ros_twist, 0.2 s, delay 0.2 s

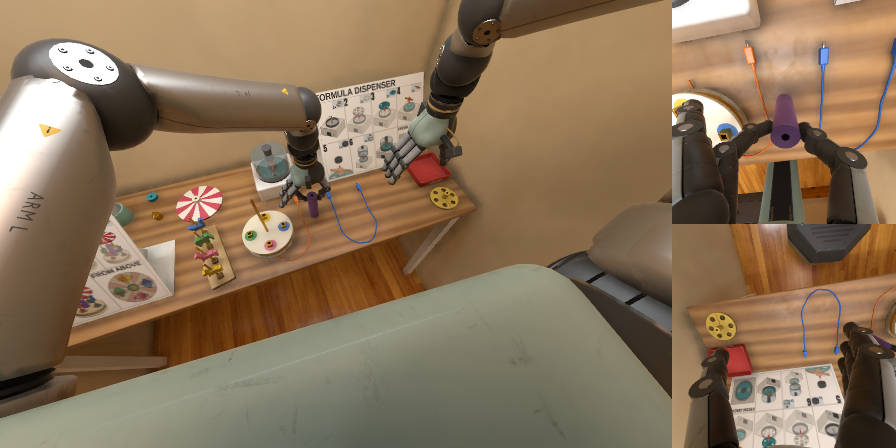R 458 -323 267, 0 0 -100, 0 100 0, 126, tips 0 -75 145, 23 74 147, 0 74 147, -23 74 147. L 560 -64 110, 0 0 -100, -16 -99 0, 24, tips 0 23 144, 23 -92 138, 0 -19 146, -23 -92 138. Base. Camera 121 -21 668, 50 -14 -86, -27 -96 0

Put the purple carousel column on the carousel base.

right_twist: {linear: {x: 0.000, y: 0.000, z: 0.000}, angular: {x: 0.00, y: 0.00, z: 0.00}}
right_gripper: {position: 0.126}
right_thumb: {thumb_x: 0.000, thumb_y: 0.000, thumb_z: 0.000}
right_index: {index_x: 0.000, index_y: 0.000, index_z: 0.000}
right_middle: {middle_x: 0.000, middle_y: 0.000, middle_z: 0.000}
right_ring: {ring_x: 0.000, ring_y: 0.000, ring_z: 0.000}
left_twist: {linear: {x: 0.000, y: 0.001, z: 0.005}, angular: {x: 0.00, y: 0.00, z: 0.00}}
left_gripper: {position: 0.009}
left_thumb: {thumb_x: 0.000, thumb_y: 0.000, thumb_z: 0.000}
left_index: {index_x: 0.000, index_y: 0.011, index_z: 0.006}
left_middle: {middle_x: 0.000, middle_y: 0.000, middle_z: 0.000}
left_ring: {ring_x: 0.000, ring_y: 0.010, ring_z: 0.005}
cmd_vel: {linear: {x: 0.000, y: 0.000}, angular: {z: 0.00}}
